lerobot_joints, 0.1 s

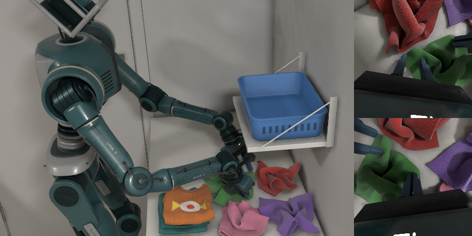R joints 30 20 -36 70 43 -62 -24, 559 -146 778, 33 33 -89, 71 -71 0, 4. L joints 38 -4 -37 52 23 -60 -15, 583 -16 785, 35 -29 -89, -70 -71 -5, 34. Torso joints 466. Base. Camera 367 -1516 1845, -1 88 -48, 100 -3 -8
{"right_j1.pos": 30.2, "right_j2.pos": 20.0, "right_j3.pos": -35.6, "right_j4.pos": 70.4, "right_j5.pos": 43.2, "right_j6.pos": -61.6, "right_j7.pos": -24.4, "right_grip.pos": 4, "left_j1.pos": 38.0, "left_j2.pos": -4.1, "left_j3.pos": -37.2, "left_j4.pos": 52.4, "left_j5.pos": 23.4, "left_j6.pos": -59.6, "left_j7.pos": -15.1, "left_grip.pos": 31, "t1.pos": 465.6, "forward.pos": 0.0, "left.pos": 0.0, "turn_left.pos": 0.0}

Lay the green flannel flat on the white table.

{"right_j1.pos": 30.2, "right_j2.pos": 19.7, "right_j3.pos": -35.8, "right_j4.pos": 69.5, "right_j5.pos": 43.2, "right_j6.pos": -61.3, "right_j7.pos": -24.7, "right_grip.pos": 5, "left_j1.pos": 38.1, "left_j2.pos": -4.3, "left_j3.pos": -37.2, "left_j4.pos": 51.6, "left_j5.pos": 23.5, "left_j6.pos": -58.9, "left_j7.pos": -15.4, "left_grip.pos": 31, "t1.pos": 465.3, "forward.pos": -0.2, "left.pos": 0.0, "turn_left.pos": 0.0}
